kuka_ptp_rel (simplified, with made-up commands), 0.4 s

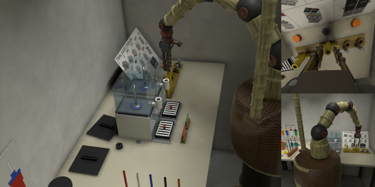R joints -4 43 27 65 0 45 -26, 736 50 104, 0 0 -100, 50 -87 0, 38. Torso joints 341. Base. Camera -666 1104 1164, 70 -42 -58, -57 -82 -10

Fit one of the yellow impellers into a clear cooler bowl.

PTP_REL {A1 0.03, A2 0.10, A3 -0.05, A4 -0.08, A5 -0.08, A6 0.14, A7 0.03}
GRIP(18.0)
